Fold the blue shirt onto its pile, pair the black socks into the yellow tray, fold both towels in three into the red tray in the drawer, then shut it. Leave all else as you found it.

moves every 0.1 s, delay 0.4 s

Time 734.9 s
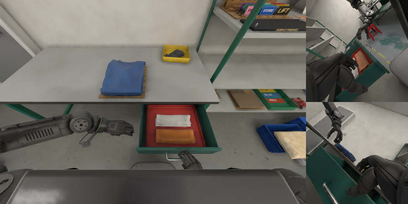C555 R535639263469570565469428562055t512505604i517573605m503573605r490573602l477573592e615583203 L466628291519598507402519501055t512494605i517427605m503426605r489427602l477425592e375565255 E500554

R492533494511510503500e458533488
R493531501509508502500e461530492
R495527509507506502500
R497521515504504501500
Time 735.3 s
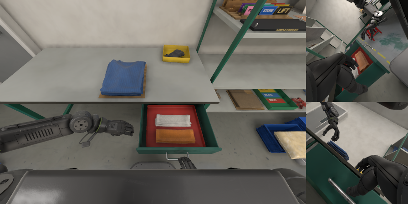C555 R535646258476559577482419557055t512505604i517573605m503573605r490573602l477573592e606591197 L466628291519598507402519501055t512494605i517427605m503426605r489427602l477425592e375565255 E500554

R498516517502503501500
R499509513501502500500
hold
R501501502
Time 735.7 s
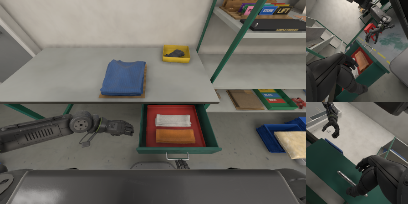C555 R533656258483549586490413548055t512505604i517573605m503573605r490573602l477573592e593602194 L466628291519598507402519501055t512494605i517427605m503426605r489427602l477425592e375565255 E500554

hold
hold
hold
hold
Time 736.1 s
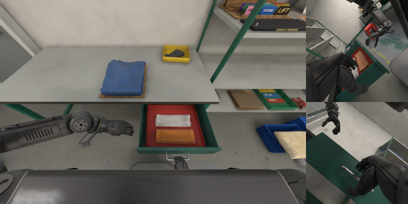C555 R532660263485547587492412546055t512505604i517573605m503573605r490573602l477573592e589606196 L466628291519598507402519501055t512494605i517427605m503426605r489427602l477425592e375565255 E500554

R501501500
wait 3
R500500504
R500500508
R500500511
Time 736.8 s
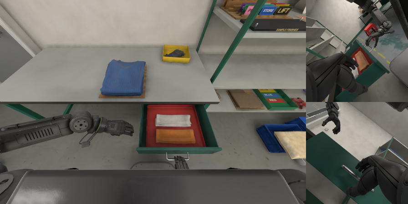C555 R532660263485547587492412546055t512505604i517573605m503573605r490573602l477573592e589606197 L466628291519598507402519501055t512494605i517427605m503426605r489427602l477425592e375565255 E500554

R501500511
R501499512
R501499512
R500499513
R500500513
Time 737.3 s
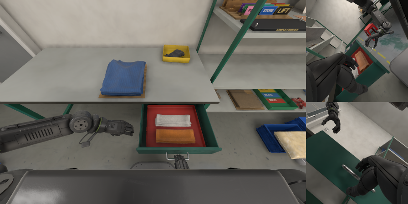C555 R532660265485547587492412546055t512505604i517573605m503573605r490573602l477573592e589607197 L466628291519598507402519501055t512494605i517427605m503426605r489427602l477425592e375565255 E500554

R500501518
R500502524m500503501r500503501
R500502528r500504501
R500502530e498507509
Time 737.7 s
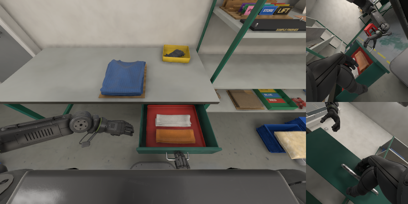C554 R533660269485547587492412546055t512505604i517573605m503572605r490572602l477573592e590607199 L466628291519598507402519501055t512494605i517427605m503426605r489427602l477425592e375565255 E500554

R500501532m500504501r499505501e497507510
R500501533m500504502
R500501534r499505501
R500501535m500505502r499506501
